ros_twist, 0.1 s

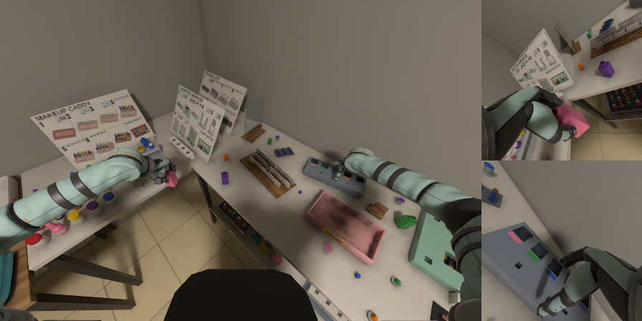R 566 -457 78, 0 0 -100, 84 -54 0, 77, tips 13 -5 104, 20 85 105, 5 84 105. L 462 272 180, 0 0 -100, -98 18 0, 27, tips 13 -20 104, 20 -59 105, 5 -59 104. Base. Head 0 45. Camera 95 0 670, 68 0 -74, 0 -100 0

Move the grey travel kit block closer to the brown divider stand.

right_twist: {linear: {x: -0.010, y: 0.010, z: -0.050}, angular: {x: 0.00, y: 0.00, z: 0.00}}
right_gripper: {position: 0.077}
right_thumb: {thumb_x: 0.000, thumb_y: 0.000, thumb_z: 0.000}
right_index: {index_x: 0.000, index_y: 0.000, index_z: 0.000}
right_middle: {middle_x: 0.000, middle_y: 0.000, middle_z: 0.000}
left_twist: {linear: {x: 0.000, y: 0.000, z: 0.000}, angular: {x: 0.00, y: 0.00, z: 0.00}}
left_gripper: {position: 0.012}
left_thumb: {thumb_x: 0.000, thumb_y: 0.000, thumb_z: 0.000}
left_index: {index_x: 0.000, index_y: 0.000, index_z: 0.000}
left_middle: {middle_x: 0.000, middle_y: 0.000, middle_z: 0.000}
cmd_vel: {linear: {x: 0.000, y: 0.000}, angular: {z: 0.00}}
head: {pan: 0.00, tilt: 0.00}
